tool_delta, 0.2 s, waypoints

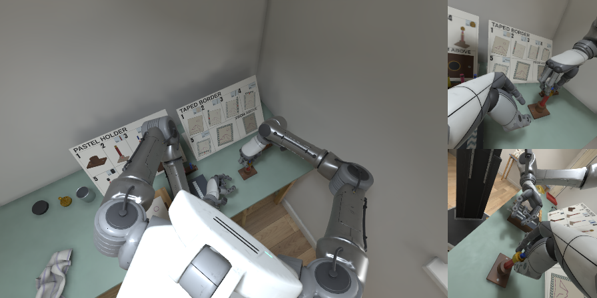R 116 1024 483, 0 100 0, -89 0 -45, 16, tips 16 33 134, 27 66 136, 6 63 135, -11 43 68. L 30 1026 381, 70 64 31, 41 0 -91, 13, tips 15 -30 134, 17 -71 136, 7 -47 80, -11 -43 71. Base. Camera 1139, 0 88 47, 100 0 0

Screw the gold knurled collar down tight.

R500500500500500518485t501516495i498489497m500494498r500500498 L500500500500500500499t500500500i500500500m500501499r500500500 B500500500
